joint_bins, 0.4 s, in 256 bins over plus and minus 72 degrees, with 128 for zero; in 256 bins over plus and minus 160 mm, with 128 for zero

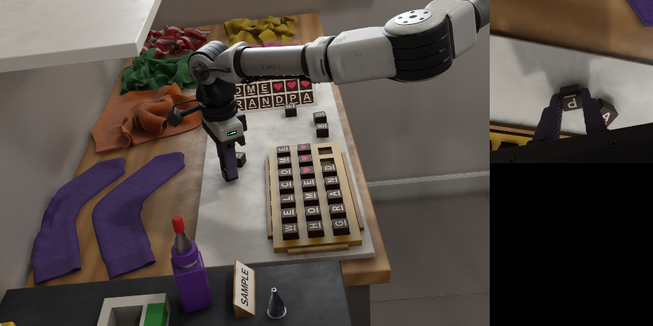R joints -57 85 98 75 93 82 125, 811 203 35, 0 1 -100, 58 -81 -1, 25. Torso joints 690. Camera 485 1137 671, 25 -81 -54, -97 -22 -12

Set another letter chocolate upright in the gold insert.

123 132 126 138 126 132 97 54 128
